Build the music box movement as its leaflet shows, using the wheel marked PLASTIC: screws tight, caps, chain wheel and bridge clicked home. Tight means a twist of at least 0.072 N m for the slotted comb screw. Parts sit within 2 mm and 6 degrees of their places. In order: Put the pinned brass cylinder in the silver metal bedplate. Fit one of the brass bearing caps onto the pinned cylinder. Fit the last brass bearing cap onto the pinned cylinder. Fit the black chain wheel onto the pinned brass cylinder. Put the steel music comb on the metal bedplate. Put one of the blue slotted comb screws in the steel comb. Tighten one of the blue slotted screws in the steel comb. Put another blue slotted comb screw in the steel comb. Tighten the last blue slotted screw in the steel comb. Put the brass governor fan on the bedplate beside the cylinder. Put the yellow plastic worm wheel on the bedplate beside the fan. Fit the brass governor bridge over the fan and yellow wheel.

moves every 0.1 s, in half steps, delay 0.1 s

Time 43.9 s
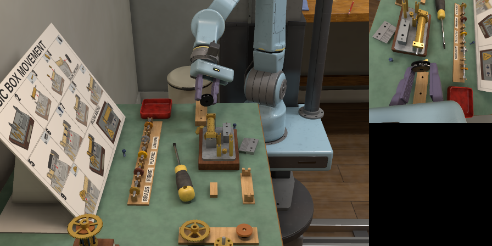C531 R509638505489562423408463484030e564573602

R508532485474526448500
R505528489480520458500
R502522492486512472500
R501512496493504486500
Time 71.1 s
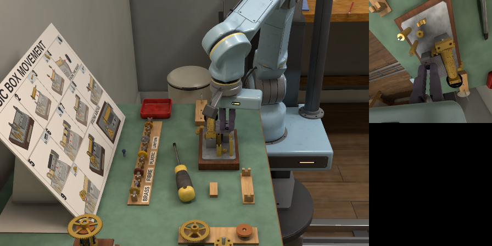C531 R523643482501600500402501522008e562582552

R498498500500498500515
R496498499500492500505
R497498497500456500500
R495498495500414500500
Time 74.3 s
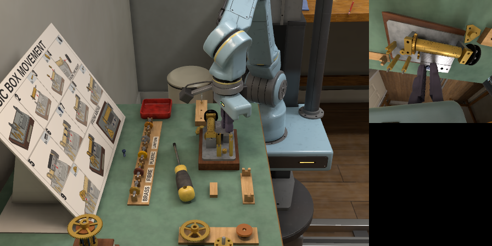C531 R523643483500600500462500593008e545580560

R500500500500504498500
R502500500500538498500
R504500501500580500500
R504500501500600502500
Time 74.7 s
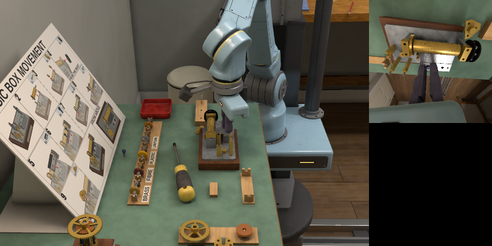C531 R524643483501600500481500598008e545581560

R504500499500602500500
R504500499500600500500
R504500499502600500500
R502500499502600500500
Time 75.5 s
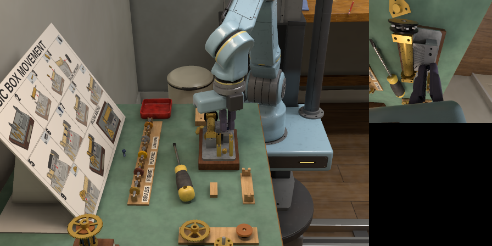C531 R525643482501600500598499521008e550580559

R501500496500600500500
R501500496500600500500
R501500496500602500500
R499500498500602500500
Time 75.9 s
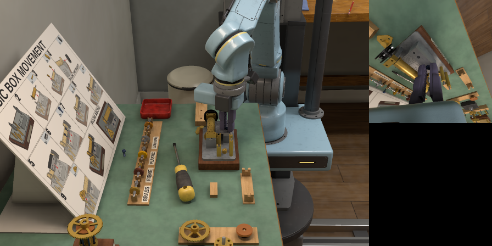C531 R525643481501600500585499447008e552581557

R499500498500602500500
R499500498500600498500
R499498498500602498500
R498498500500602500500
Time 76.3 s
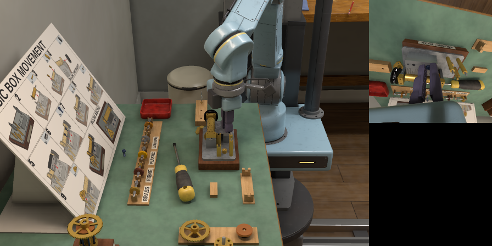C531 R524643481501600500523500403008e554581556

R498498500500604500500
R498498501500608500500
R498498501500606500500
R498498501500606500500
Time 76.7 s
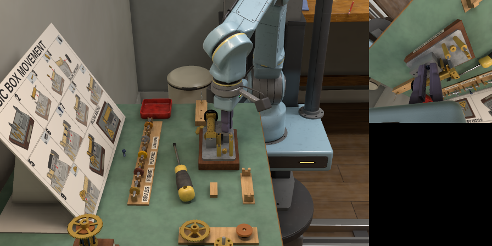C531 R523643481501600500447501415008e557581554

R497498503500606500500
R499498504500602500500
R500498502500566500500
R500498500500524500500
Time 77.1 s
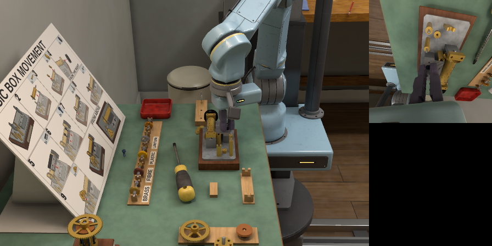C531 R523643482501600501403501474008e560582553

R500498500
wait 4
R500496500
hold
hold
R498496500500500500515
R496496499500492500505
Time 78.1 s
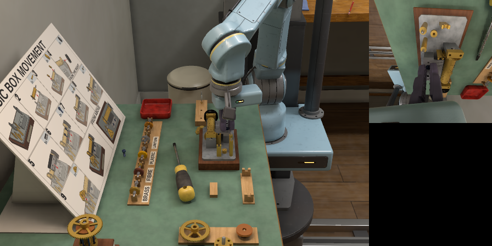C531 R523643482501600501402501479008e560582553

R497496497498454500500
R501502496500416500500
R503502497500398500500
R503500495500394500500
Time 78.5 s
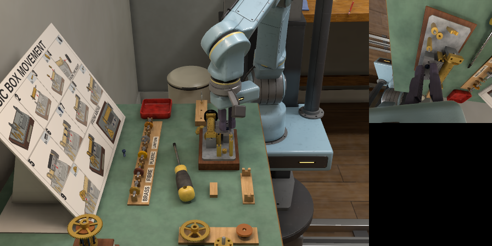C531 R523643481501600500415501448013e559582553

R505500497500394500500
R507502498500394500500
R507500498500394498500
R504500499502394500500
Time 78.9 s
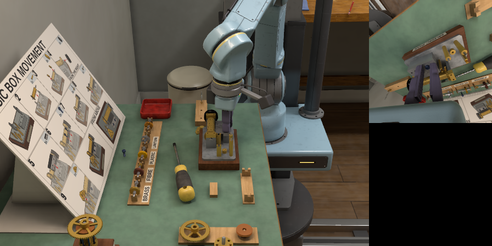C531 R524643480501600500478500402013e556581554

R504500501500394500500
R505500503500396500500
R505500503500398500500
R505500503500398500500
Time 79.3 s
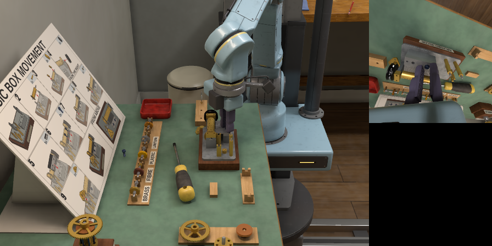C531 R525643481501600500555500417013e553581556

R503500505500400500500
R503500505500398500500
R501500504500398500500
R499500506498400500500
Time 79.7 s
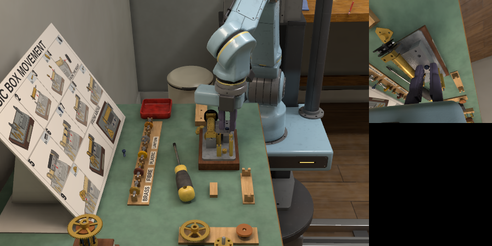C531 R526643482501600501598499479013e551581557

R499500506498398500500
R499500506500398500500
R499500506500400500500
R497500505500400500500
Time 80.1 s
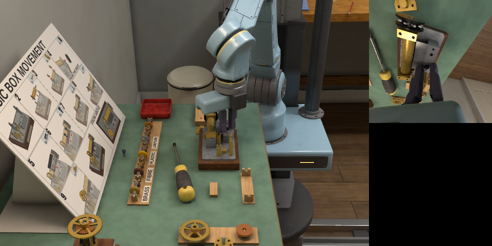C531 R525643483501600500584499554013e549580559

R495500503500398500500
R494500500500398500500
R494500500500400500500
R496500499500398500500
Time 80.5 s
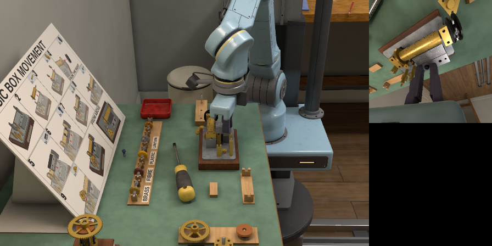C531 R524643483501600501524499597013e547580560

R497500497500408498487
R497500497500446498500
hold
R500500500498498500500
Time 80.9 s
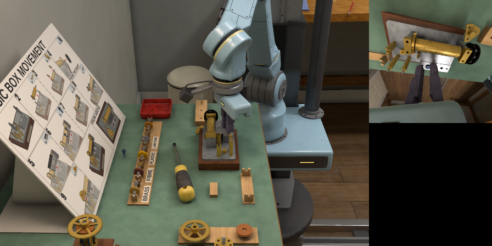C531 R523643483501600501463500593013e545581560

hold
R500500500500500500500
hold
hold
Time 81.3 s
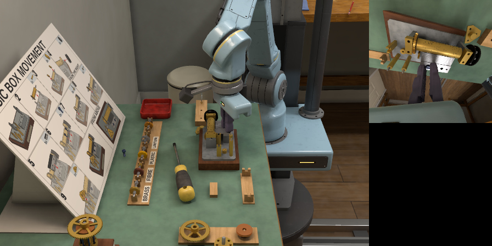C531 R524643483501600500462500592008e545580561

R500500502500510500500
R502500500500548500500
R504500501502584500500
R504500501502600500500
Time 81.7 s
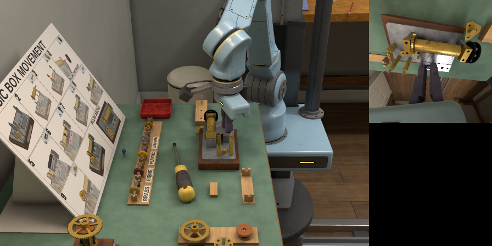C531 R524643483501600500476500597008e545580560

R504500499500600500500
R504500499500600500500
R504500499502600500500
R502500499502600500500
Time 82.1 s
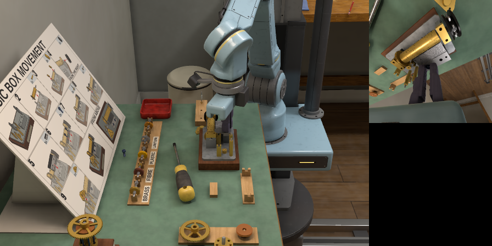C531 R524643483501600500550499586008e548580560

R503500497502602500500
R503500497500604500500
R503500497500602500500
R501500496502602500500
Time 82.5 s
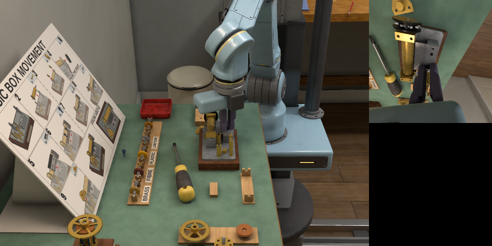C531 R525643482501600500596499527008e550580558

R501500496502600500500
R501500496500600500500
R499500498500602500500
R499500498500602500500
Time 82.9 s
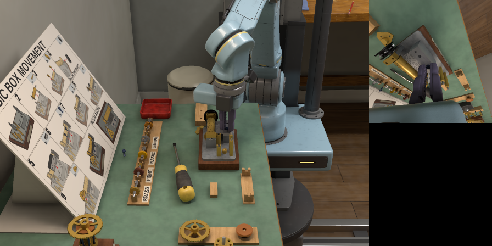C531 R525643481501600500588499452008e552581557

R499500498500600500500
R499498498500600500500
R498498500500602500500
R498498500500604500500
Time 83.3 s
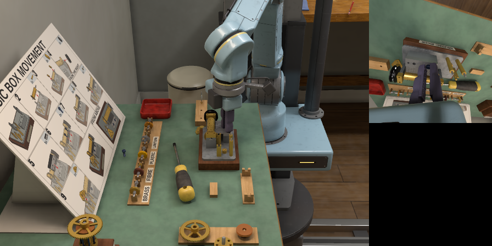C531 R524643481501600500530500405008e554581555

R498498500500604498500
R498498501500604500500e503500497
R498498501500606500500
R497498503500608500500
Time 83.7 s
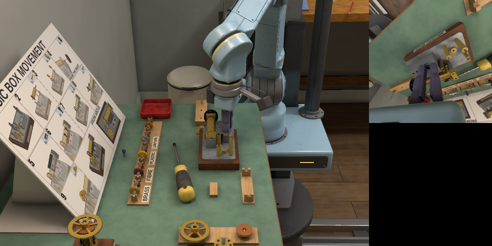C531 R524643481501600501453501412008e556581554

R497498503500608500500
R499498504500596500500
R499498504500560500500
hold
